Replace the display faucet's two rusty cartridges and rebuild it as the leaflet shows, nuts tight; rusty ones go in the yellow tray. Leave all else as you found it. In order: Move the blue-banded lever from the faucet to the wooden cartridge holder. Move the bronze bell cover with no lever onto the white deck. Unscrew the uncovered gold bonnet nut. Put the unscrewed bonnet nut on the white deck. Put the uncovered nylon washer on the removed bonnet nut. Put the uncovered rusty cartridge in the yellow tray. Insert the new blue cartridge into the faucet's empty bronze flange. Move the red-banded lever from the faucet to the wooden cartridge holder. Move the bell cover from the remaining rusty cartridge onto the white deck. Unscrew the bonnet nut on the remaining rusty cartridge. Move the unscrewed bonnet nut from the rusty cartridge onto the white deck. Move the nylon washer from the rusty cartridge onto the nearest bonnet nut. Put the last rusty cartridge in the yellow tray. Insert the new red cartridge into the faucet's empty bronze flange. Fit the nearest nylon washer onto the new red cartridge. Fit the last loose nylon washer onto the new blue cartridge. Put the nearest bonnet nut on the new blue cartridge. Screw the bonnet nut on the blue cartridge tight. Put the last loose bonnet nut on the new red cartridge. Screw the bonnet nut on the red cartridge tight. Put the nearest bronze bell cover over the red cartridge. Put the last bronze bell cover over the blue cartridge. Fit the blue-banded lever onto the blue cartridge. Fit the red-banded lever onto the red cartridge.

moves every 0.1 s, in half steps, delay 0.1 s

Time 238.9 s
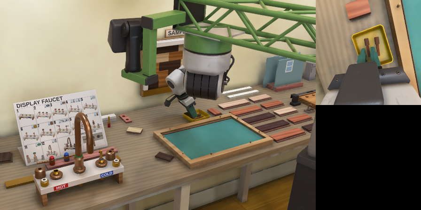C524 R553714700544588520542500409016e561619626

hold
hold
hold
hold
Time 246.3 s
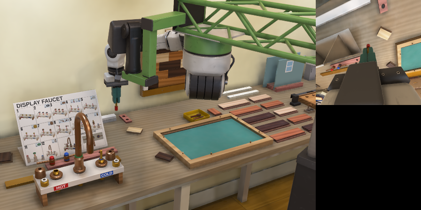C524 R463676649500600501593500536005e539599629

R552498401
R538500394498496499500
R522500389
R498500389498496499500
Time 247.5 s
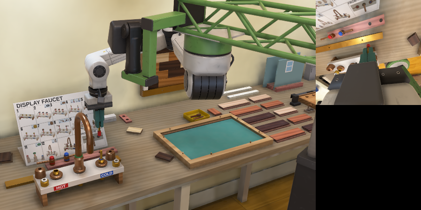C524 R449676590500600500590500543005e523594627

R413498431
R413498431500496500500
R414500430
R418500425499496502500
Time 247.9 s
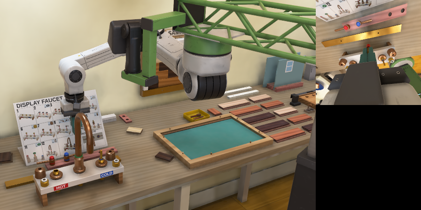C524 R430676576501600500589499545005e500596619

R425500419
R438498410499496502500
R457498401500496500500
R494498398502496501500
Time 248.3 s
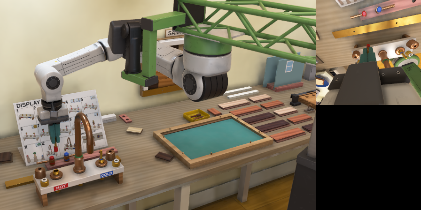C524 R417676560500600500588500547005e482598608

R524500405501496503500
R535508428499496502500
R532518455
R520520481
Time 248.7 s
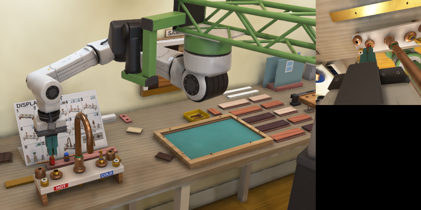C524 R419677541499600500587500549005e474598600

R509516495
R502512501
R500512500
R500510500
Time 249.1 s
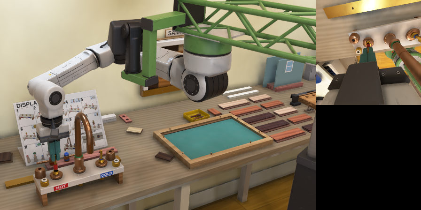C524 R422681539500600500587500550005e473600600

R500508500
R500506500
R500506500
hold
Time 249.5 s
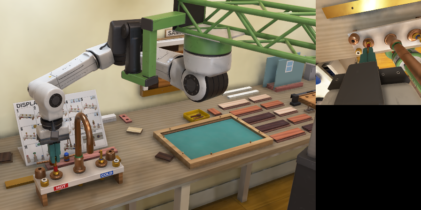C524 R421682539500600500587500550005e473601599

R500504500
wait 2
R500514500
R500524500
R502526501
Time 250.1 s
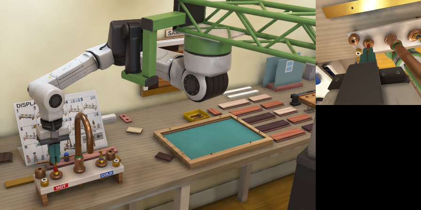C524 R421683539500600500587500550005e473602599

R502524501
R500526500
R500524500
R500520500
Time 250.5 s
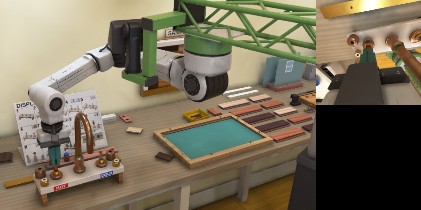C524 R421685539500600500587500550005e473603599

hold
hold
R500516500
R500520500
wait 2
R499512502
R500504500500500500510
R500502500
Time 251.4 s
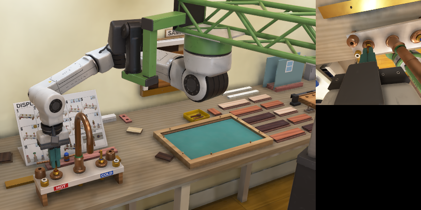C524 R421687539500600500587500550005e472604599

R500502500
hold
hold
hold
